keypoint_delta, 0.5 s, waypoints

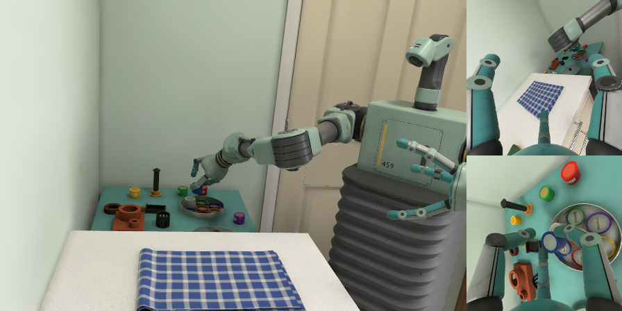R -72 546 1449, -53 69 49, 51 72 -47, 37, tips 0 -24 145, 25 12 147, -25 12 147. L 370 271 848, -80 8 60, 60 3 80, 142, tips 0 82 147, 71 -41 147, -71 -41 147. Base. Camera 1455, 3 29 96, 100 -9 0

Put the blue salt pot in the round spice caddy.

R485525476499511482487490499t500500500i494499498m506499498 L500500500500501500500500500 B500500500
